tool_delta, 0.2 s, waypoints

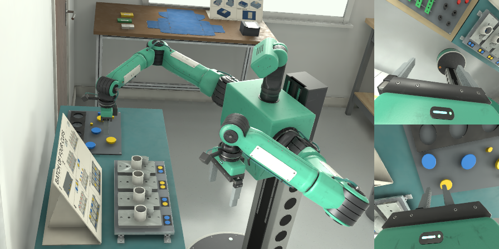R -217 1143 1801, 1 100 0, -13 0 99, 29. L 208 891 1139, 0 100 0, -45 0 89, 110. Camera 1228, 6 51 86, 99 -12 0

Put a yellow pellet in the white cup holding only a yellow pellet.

R519548507499500500500 L500500500
